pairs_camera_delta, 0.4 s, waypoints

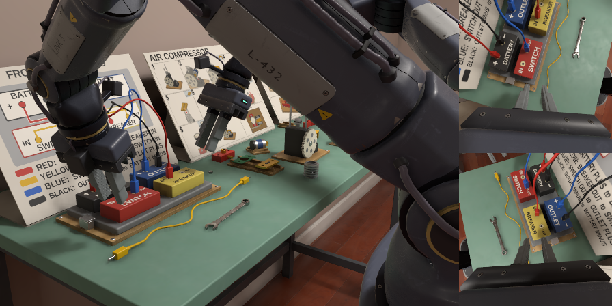R -48 -19 940, -39 92 0, -63 -27 73, 24. L -189 64 730, 13 77 62, 91 15 -38, 24. Base. Camera 374, 0 -95 -30

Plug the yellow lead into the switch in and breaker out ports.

R: position x=+30 y=-14 z=+17 rotation rx=+8.7 ry=-2.1 rz=-9.7 | L: position x=+26 y=+9 z=-14 rotation rx=-15.3 ry=+0.2 rz=+8.2 | base forward=+0 left=+0 turn_left=+0.0
